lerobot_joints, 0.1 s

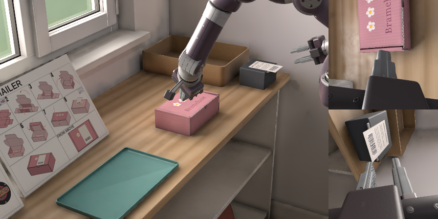R joints 67 31 64 99 -54 -73 -103, 340 -406 141, 90 -13 -42, 42 -6 91, 30. L joints 9 43 28 83 -99 -36 -17, 554 136 156, 36 -53 -77, -80 26 -55, 0. Torso joints 758. Base. Camera -131 1570 877, 42 -80 -44, -89 -46 -2
{"right_j1.pos": 67.3, "right_j2.pos": 31.4, "right_j3.pos": 64.5, "right_j4.pos": 98.6, "right_j5.pos": -54.4, "right_j6.pos": -73.1, "right_j7.pos": -103.0, "right_grip.pos": 32, "left_j1.pos": 9.1, "left_j2.pos": 42.7, "left_j3.pos": 28.4, "left_j4.pos": 83.3, "left_j5.pos": -98.6, "left_j6.pos": -36.0, "left_j7.pos": -17.2, "left_grip.pos": 0, "t1.pos": 758.4, "forward.pos": 0.0, "left.pos": 0.0, "turn_left.pos": 0.0}

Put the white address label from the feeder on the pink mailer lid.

{"right_j1.pos": 67.2, "right_j2.pos": 36.5, "right_j3.pos": 65.5, "right_j4.pos": 93.4, "right_j5.pos": -55.5, "right_j6.pos": -77.2, "right_j7.pos": -103.7, "right_grip.pos": 32, "left_j1.pos": 9.0, "left_j2.pos": 42.7, "left_j3.pos": 28.3, "left_j4.pos": 83.3, "left_j5.pos": -98.6, "left_j6.pos": -35.9, "left_j7.pos": -17.1, "left_grip.pos": 0, "t1.pos": 758.1, "forward.pos": 0.0, "left.pos": 0.0, "turn_left.pos": 0.0}
